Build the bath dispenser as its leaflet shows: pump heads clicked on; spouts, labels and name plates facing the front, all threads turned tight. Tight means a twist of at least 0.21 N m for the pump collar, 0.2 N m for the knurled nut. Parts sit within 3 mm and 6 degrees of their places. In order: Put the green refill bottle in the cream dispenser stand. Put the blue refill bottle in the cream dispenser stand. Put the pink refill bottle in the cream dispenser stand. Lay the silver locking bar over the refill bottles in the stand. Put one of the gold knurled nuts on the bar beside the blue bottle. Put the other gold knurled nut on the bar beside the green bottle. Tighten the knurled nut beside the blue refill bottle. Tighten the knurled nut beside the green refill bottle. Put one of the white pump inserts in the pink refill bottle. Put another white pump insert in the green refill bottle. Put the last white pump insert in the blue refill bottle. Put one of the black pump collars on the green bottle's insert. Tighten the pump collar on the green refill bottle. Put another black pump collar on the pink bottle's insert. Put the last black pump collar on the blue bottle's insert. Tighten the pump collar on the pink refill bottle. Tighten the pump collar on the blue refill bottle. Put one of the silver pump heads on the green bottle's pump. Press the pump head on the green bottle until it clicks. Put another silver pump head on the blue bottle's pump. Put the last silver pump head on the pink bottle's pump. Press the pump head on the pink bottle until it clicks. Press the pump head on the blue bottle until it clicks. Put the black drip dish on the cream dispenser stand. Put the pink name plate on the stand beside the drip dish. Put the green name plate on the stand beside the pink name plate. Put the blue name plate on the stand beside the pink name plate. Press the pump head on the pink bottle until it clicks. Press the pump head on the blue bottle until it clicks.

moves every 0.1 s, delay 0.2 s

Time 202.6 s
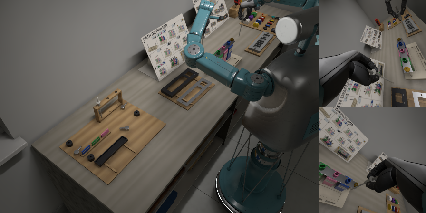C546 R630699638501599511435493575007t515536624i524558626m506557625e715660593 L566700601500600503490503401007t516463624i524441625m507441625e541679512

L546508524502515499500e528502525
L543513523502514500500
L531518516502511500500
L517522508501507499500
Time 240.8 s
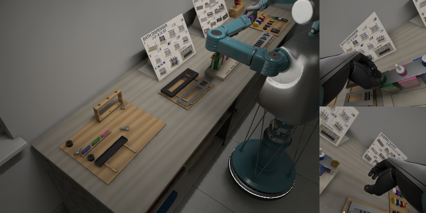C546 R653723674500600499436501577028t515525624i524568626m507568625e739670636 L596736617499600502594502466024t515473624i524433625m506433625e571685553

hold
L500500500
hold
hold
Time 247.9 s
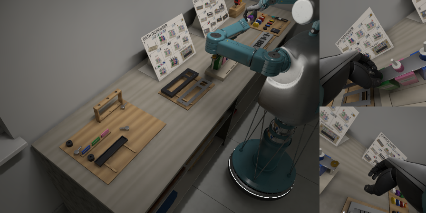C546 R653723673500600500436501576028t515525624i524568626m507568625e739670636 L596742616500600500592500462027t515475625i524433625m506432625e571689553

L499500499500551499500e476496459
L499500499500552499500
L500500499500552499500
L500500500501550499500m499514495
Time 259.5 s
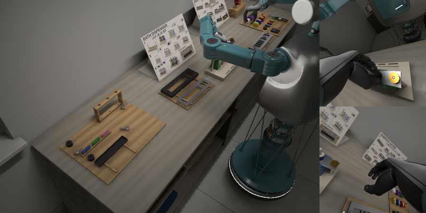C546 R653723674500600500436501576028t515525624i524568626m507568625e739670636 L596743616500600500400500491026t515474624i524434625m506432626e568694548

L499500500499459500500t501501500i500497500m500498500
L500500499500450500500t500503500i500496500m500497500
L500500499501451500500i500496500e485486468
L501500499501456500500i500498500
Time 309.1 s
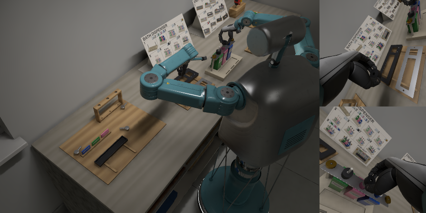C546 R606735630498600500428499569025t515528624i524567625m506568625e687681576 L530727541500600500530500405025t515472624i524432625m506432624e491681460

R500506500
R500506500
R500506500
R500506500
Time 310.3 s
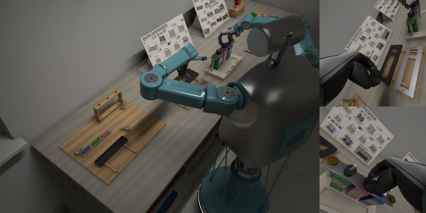C546 R606741630497600500427498569025t515527624i523566625m506567624e687683576 L530727541500600500530500405025t515472624i524432625m506432624e491681460

Rm500491497
hold
hold
R500500500500503500500
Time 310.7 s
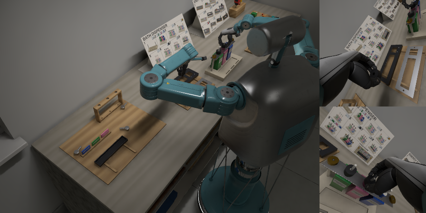C546 R606741630498600500427498569025t515528624i523567625m506568625e687683576 L530727541500600500530500405025t515472624i524432625m506432624e491681460

R500500500500517500500
R500500500500532500500
R499499500500540500500
R499500499500542500500
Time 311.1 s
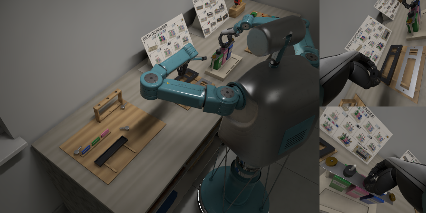C546 R606741630498600500435499576025t515528624i523567625m506568625e686682576 L530727541500600500530500405025t515472624i524432625m506432624e491681460

R499500500501543500500
R499500500501543500500
R499500500500543500500t501520494
R499500500500543500500
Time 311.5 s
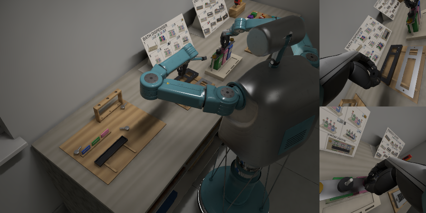C546 R606741630498600501489498599024t515528624i523567625m506568625e677680577 L530727541500600500530500405025t515472624i524432625m506432624e491681460

R499501500500542500500
R499501500500542500500
R499500500500542500500
R499500500500540500500
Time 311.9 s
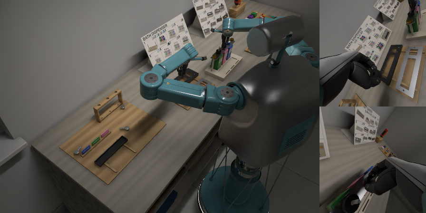C546 R606741630499600503550498587025t515528624i523567625m506568625e660681577 L530727541500600500530500405025t515472624i524432625m506432624e491681460

R499500500500527500500
hold
hold
hold
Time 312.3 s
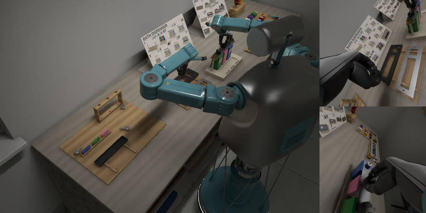C546 R605741630500600502587499549025t515528624i523567625m506568625e642685573 L530727541500600500530500405025t515472624i524432625m506432624e491681460

R500500500499499500500t502517494i499490497m500492497
R501500500498496500500t501507498i499496499m500497499
R501500500498486500500t500499500i500501500m500501500
R500500500499474500500
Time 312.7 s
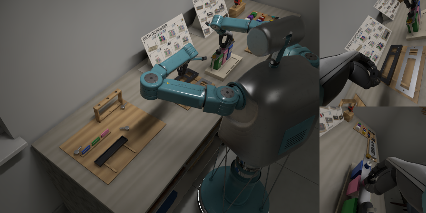C546 R606741630500600502588499548025t515528624i523567625m506568625e641685572 L530727541500600500530500405025t515472624i524432625m506432624e491681460

R501501501500460500500t500498500i500502500m500502500
R501501500500450500500t500498500i500502500m500502500
R501501499499446500500t500497500i499503500m500503500
R501501499499445500500t500498500
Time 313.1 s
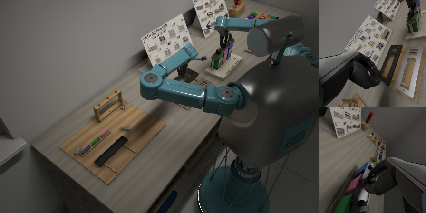C546 R606741630501600501565499576029t515526624i524569625m506570625e653683576 L530727541500600500530500405025t515472624i524432625m506432624e491681460

R500500500499444501500i500501500m500500499
R501500500499445501500m500498500
R501500501500450501500i500499500e532501496
R501501501500454501500
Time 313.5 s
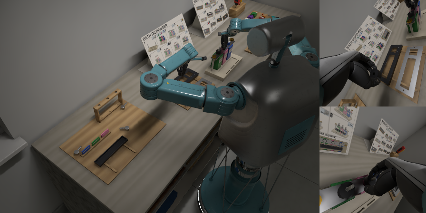C546 R606742630501600500489500599034t515524624i523572625m506573625e676681578 L530727541500600500530500405025t515472624i524432625m506432624e491681460

R500500502500465501500i500499500
R500500502501482501500
hold
Rt500498500
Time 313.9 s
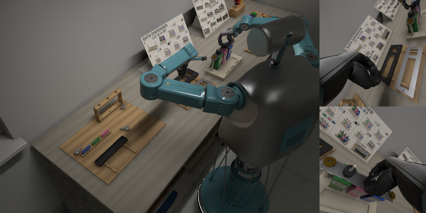C546 R606742630500600500431500572033t515524624i523571625m506571625e685682576 L530727541500600500530500405025t515472624i524432625m506432624e491681460

Rm500501500
Rt500504500i500495500m500496500
R500500499499501499500
R500500499499503499500i500495500m500495500
R500500500500503500500i500498500m500499500
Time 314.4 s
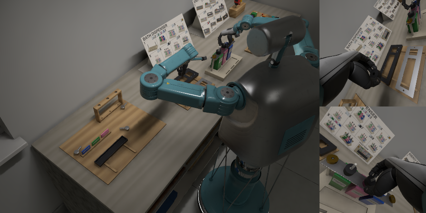C546 R606742630499600501428499569033t515523624i523570625m506570625e686683576 L530727541500600500530500405025t515472624i524432625m506432624e491681460

R500500499500510500500t502513497i499494498m500494498
R500501499500525500500t503524492i499489496m500489495
R499501499500537500500t504528490i498487495m500487494e487499502
R499500500500545500500t504527490i498486496m500486494
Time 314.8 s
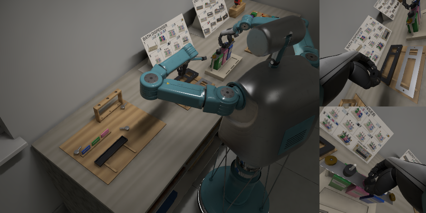C546 R606742630500600500433500574027t514526624i524567626m506568625e685682576 L530727541500600500530500405025t515472624i524432625m506432624e491681460

R499500500500549500500
R499500500500550500500
R499500500500550500500t503526491
R500500500500551499500
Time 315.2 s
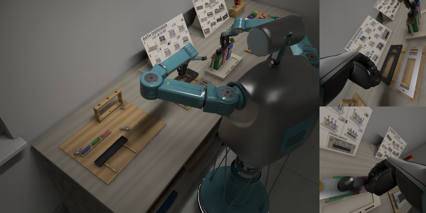C546 R606742630500600500489500599025t515528624i524567625m507568625e677682578 L530727541500600500530500405025t515472624i524432625m506432624e491681460

R500500499500550499500e447500493
R499500499500546499500
R499500499500542499500
R499500499500532500500
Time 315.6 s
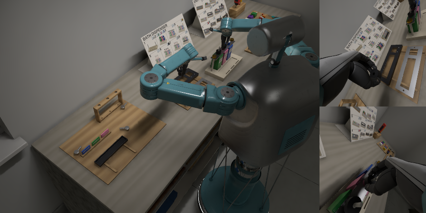C546 R606742630499600500558500582025t515528624i524567625m507568625e657682577 L530727541500600500530500405025t515472624i524432625m506432624e491681460

R500500499500517500500
hold
hold
R500500499500498500500t502521493i498488497m499488496
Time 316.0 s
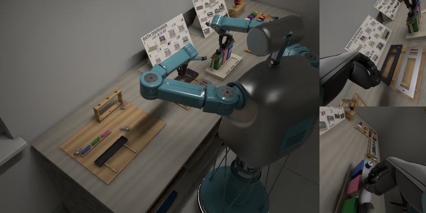C546 R606742630500600500588500548025t515528624i524567625m507568625e640685572 L530727542500600500530500405025t515472624i524432625m506432624e491681460

R500500499500495500500t501508498i499495499m500495499
R500500499500486500500t500499500i500501500m500501500
R500500499499474500500t499499500i500501500
R501500500499460500500t499498500i500502500m500502500
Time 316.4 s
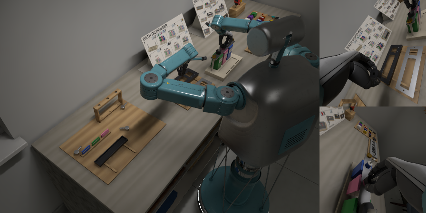C546 R606742630500600501587500550025t516528624i524567625m506568625e641685573 L530727541500600500530500405025t515472624i524432625m506432624e491681460

R501500500500450500500t499498500i500502500m500502500
R501500499500446500500t499497500i500503500m500504500
R500500499500445500500m500502500
R500500500499444500500m500500499
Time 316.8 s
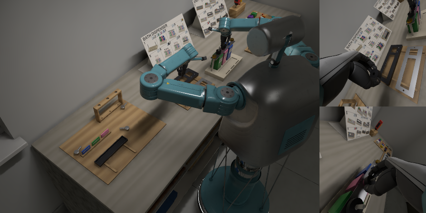C546 R606742630500600500549500587030t516525624i524570626m506570625e659681577 L530727541500600500530500405025t515472624i524432625m506432624e491681460

R500500500499445500500t500498500i500499500m500499500
R500499500500450501500i500499500m500499500
R501500500500454501500t500499500e521502497
R501499502500465501500 Lt500481494m500509496
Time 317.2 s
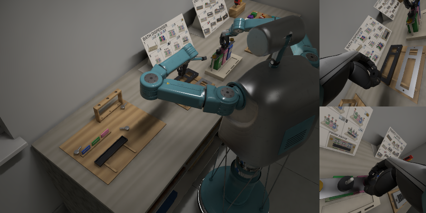C546 R606742630501600500470501595034t515523624i524572626m506572625e680681577 L530727541500600500530500405025t515472624i524432625m506432624e491681460

R500499502500482501500m500499500
hold
hold
hold
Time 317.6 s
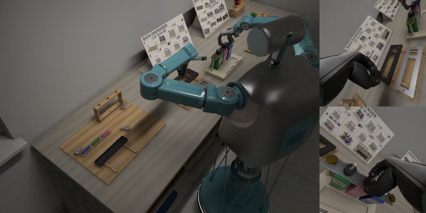C546 R606742630500600500428500569035t515522624i524571626m506571625e685682576 L530727541500600500530500405025t514472624i524432625m506432624e491681460

hold
hold
R500501500
Lt503481495i499510498
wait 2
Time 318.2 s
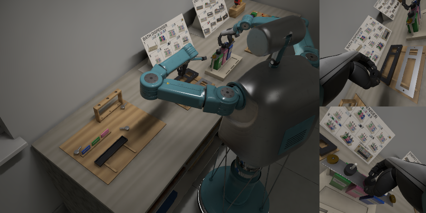C546 R606742630500600500428500569035t515522624i524571626m506571625e685682576 L530727541500600500530500405025t513472624i524433625m506432624e491681460

hold
R500500500500501500500t500502500i500497499m500498500
R500500500500502500500t500505500i500494500m500496500
R500500500500502500500m500496500
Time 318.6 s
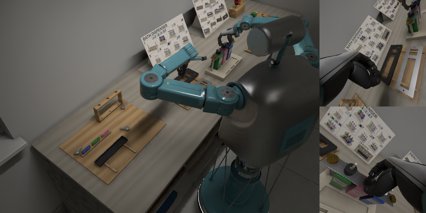C546 R606742630500600500428500569035t515522624i524571626m506571625e685682576 L530727541500600500530500405025t514472624i524433625m506432624e491681460

R500500500500505500500t500504500i500496500m500498500
R500500499500519500500t500504499i499498499m500498499e497502501
R500500499500533499500t501514497i499493498m500493498
R500500500500542500500t503524492i498489496m499487495
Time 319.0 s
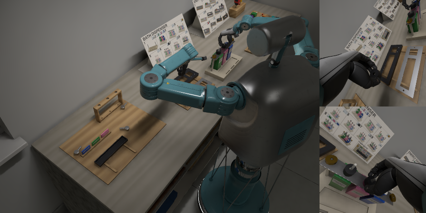C546 R606742630500600500431500572028t515525624i524566626m506569625e685682576 L530727541500600500530500405025t514472624i524433625m506432624e491681460

R500500500500547500500t504526491i498487496m499485494
R500500500500550500500t504526491i498486496m499484494
R500500500500551500500
R500500500500551500500
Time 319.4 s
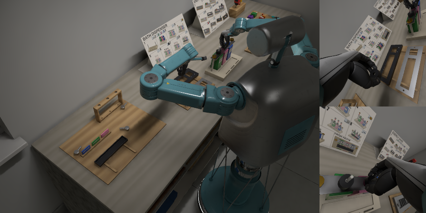C546 R606742630500600500481500598024t515528624i524566625m506568625e678681577 L530727541500600500530500405025t514472624i524433625m506432624e491681460

R500500500500550500500
R499500499500548499500e447504490
R499500499500544499500
R499500499500537500500 Lt503481494i498510497m500509497
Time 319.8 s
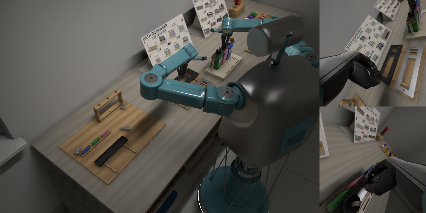C546 R606742630499600500552500585024t515528624i525565625m506568625e659682577 L530727542500600500530500405025t514472624i524433625m506432624e491681461

R500500499500522500500
hold
hold
R500500500500500500500
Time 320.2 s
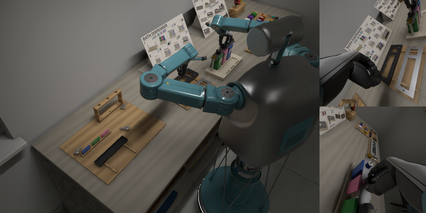C546 R606742630500600500588500548024t516528624i525565625m506568625e640686572 L530727542500600500530500405025t515472624i524432625m506432624e491681461

hold
hold
hold
hold
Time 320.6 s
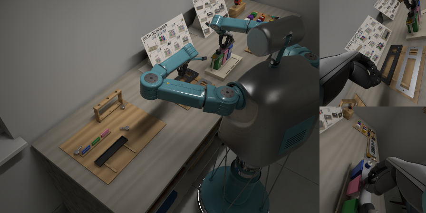C546 R606742630500600500588499547024t516528624i525565625m506568625e639686572 L530727541500600500530500405025t515472624i524432625m506432624e491681460

R500499499500498500500t500515496i498492498m500492497
R500499499500495500500t500501500i500499500m500499500
R500500499500486500500t500499500i500501500m500501500
R499500499500474500500t500499500i500501500m500501500
R500500500499460500500t499498500i500502500m500502500
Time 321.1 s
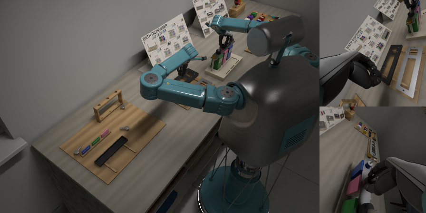C546 R606742630500600500587500550025t516527624i525566626m506568625e641685573 L530727542500600500530500405025t515472624i524432625m506432624e491681460

R501500500499450500500t499498500i500502500m500503500
R501500499500446501500t499497500i500503500m500503500
R501500499500445501500m500501500
R500500500499444500500
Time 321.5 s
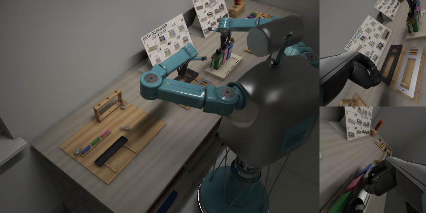C546 R606742630501600500549500587030t516524624i525569626m506571626e659681577 L530727541500600500530500405025t515472624i524432625m506432624e491681460

R500499500499445500500
R500499501500450501500
R501500501500455501500e520502497
R500500502500465501500
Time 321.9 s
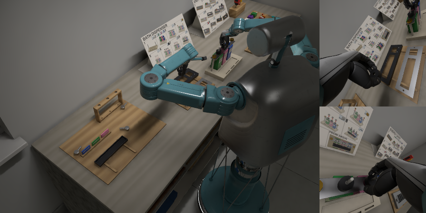C546 R606742630501600499470501595034t516522624i525571626m506572626e679681577 L530727541500600500530500405025t515472624i524432625m506432624e491681460

R500499502501481501500
Ri499501500
hold
Rt499500500
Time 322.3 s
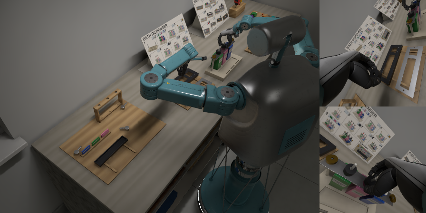C546 R606742630500600500428500569034t516522624i525571626m506572626e685682576 L530727541500600500530500405025t515472624i524432625m506432624e491681460

Rt499504500i500493500m500495500
R500500500499502500500t499505500
R499500500499503500500i500493500m500495500
R499500500500503500500t500502499i499497499m500498499
R500500500500508500500t501513497i498492498m500494498
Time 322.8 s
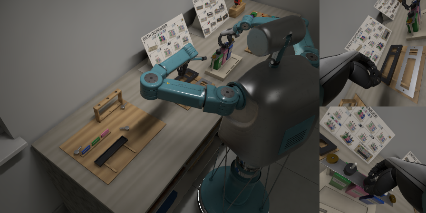C546 R606742630500600500428500570029t515524624i524568626m506569626e685682576 L530727541500600500530500405025t515472624i524432625m506432624e491681460

R501500499500523500500t503524493i498488496m500490496e496500501 Lt501480493m500508498
R500500499500536500500t504529490i498486495m500487495
R499500500500544500500i498486495
R499500500500548500500i498485495m499485494
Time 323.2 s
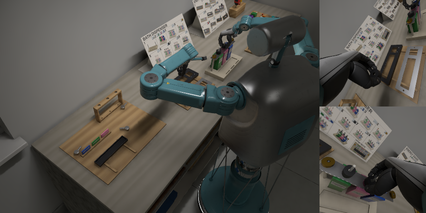C546 R606742630500600500441500581026t514526624i524566626m506567625e684682576 L530727541500600500530500405025t515472624i524432625m506432624e491681460

R499500500500550500500
R499500500500551499500
R499500499500551499500
R499500499500550499500
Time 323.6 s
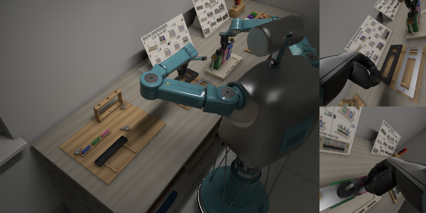C546 R606742630499600500505500600024t514527624i525565625m506567625e673681578 L530727541500600500530500405025t515471624i524432625m506431625e491681460

R500500499500547500500
R500499499500543500500
R499499499500533500500
R499499499500517500500
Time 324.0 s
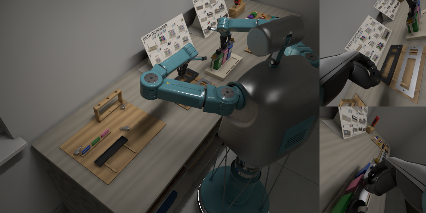C546 R606742630500600500570500572024t514527624i525565625m506567625e652684576 L530727542500600500530500405025t515471624i524432625m506431625e491681460

hold
hold
hold
Rt502515496i498491498m500492497
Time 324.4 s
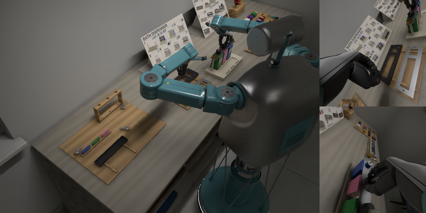C546 R606742630500600500588500547024t515527624i525565625m506567625e640686572 L530727542500600500530500405025t515471624i524432625m506431625e491681460

R500499499500496500500t500501500i500499500m500499500
R500499499500485500500t500499500i500501500m500501500
R500500499499473500500t500499500i500501500m500501500
R500500500499460500500t499498500i500501500m500502500 Lt502482494i498511497m500510497
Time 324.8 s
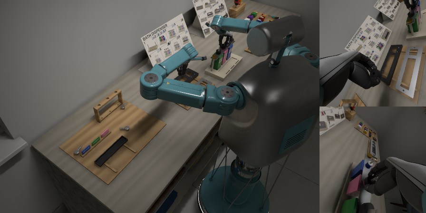C546 R606742630500600501586500552027t515526624i525567626m506568626e641686572 L530727542500600500530500405025t515471624i524432625m506431625e491681460

R500500500500450500500t499498500i500502500m500502500e554486511
R501500500500446500500t499496499i500503499m500504499
R501500499499445500500t500497500i500504500m500502500
R500500499499444501500i499502500
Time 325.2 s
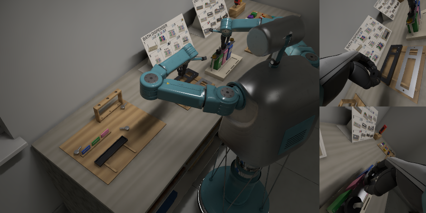C546 R606742630501600500539499592031t515524624i525569626m506570626e659681577 L530727541500600500530500405025t515472624i523432625m507432625e491681460

R500500500500445501500t500500501i499501500
R501500501500450501500e530501497
R501500501500456501500m501499500
R500498502500465501500
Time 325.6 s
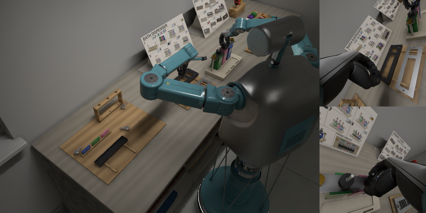C546 R606743630501600500461500592036t515521624i524572626m506572626e680681577 L530727541500600500530500405025t515472624i523432625m507432625e491681460

R500499501500481501500
hold
R500501500
hold
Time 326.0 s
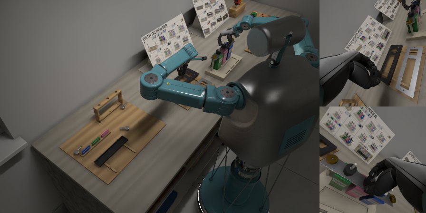C546 R606742630499600500428499569035t515522625i524572625m507571626e685682576 L530727541500600500530500405025t515472624i523432625m507432625e491681460

Rt500506500i500495500m500495500
R500500500500501499500m500494500
R500500500500502499500t500506500i500495500m500494500
R500500500500503500500t500504499i500498500m500498499
R500501500500509500500t501515496i499494498m499494497
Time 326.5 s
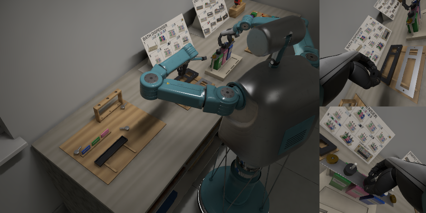C546 R606742630500600500428500570029t515525625i524568626m507568626e685682576 L530727541500600500530500405025t515472624i523432625m507432625e491681460

R500501500500522500500t503525492i498489497m499489495e495500501
R500500499500534500500t504530489i498486495m499485494
R500500500500543500500t504528490
R499500500500548500500i498486496
